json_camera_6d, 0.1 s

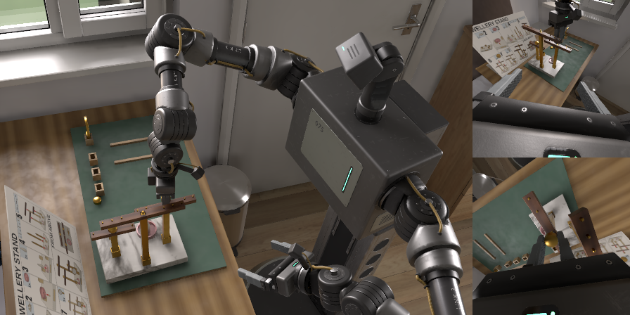R -189 110 1528, -9 64 76, 8 77 -64, 25. L 55 236 1315, -73 -17 66, 66 -43 61, 110. Base. Camera 1503, 9 -64 -76
{"right": {"position": [-0.189, 0.110, 1.528], "rotation": [0.993, -0.006, 0.117, 0.080, 0.766, -0.637], "gripper": 0.025}, "left": {"position": [0.055, 0.236, 1.315], "rotation": [-0.183, -0.884, -0.429, 0.658, -0.435, 0.615], "gripper": 0.110}, "base": [0.000, 0.000, 0.000]}

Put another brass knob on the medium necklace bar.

{"right": {"position": [-0.189, 0.114, 1.532], "rotation": [0.993, -0.006, 0.117, 0.080, 0.767, -0.637], "gripper": 0.014}, "left": {"position": [0.056, 0.236, 1.315], "rotation": [-0.183, -0.884, -0.429, 0.658, -0.434, 0.615], "gripper": 0.110}, "base": [0.000, 0.000, 0.000]}
